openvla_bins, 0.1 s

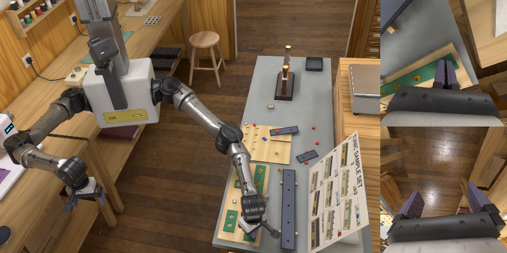R -376 275 1280, 12 74 66, -99 10 8, 94. L 239 404 1317, 12 74 67, -82 45 -35, 3. Base. Camera 1243, -12 -74 -66

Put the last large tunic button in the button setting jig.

128 128 128 128 128 128 255 128 129 129 128 128 128 0 128 128 128
